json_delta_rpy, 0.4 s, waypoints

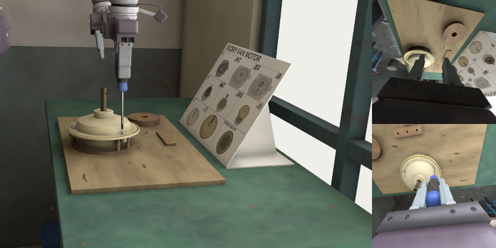R 401 -61 1033, 0 0 -100, 5 -100 0, 27. L 418 233 1029, 8 -44 -89, 100 0 9, 42. Base. Camera 199 -1208 1238, 29 92 -27, 96 -29 6

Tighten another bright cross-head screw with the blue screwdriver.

{"right": {"position": {"x": 3.0, "y": 0.3, "z": -9.7}, "rotation": {"roll": 0.0, "pitch": 0.0, "yaw": -5.7}, "grip": 0.00}}
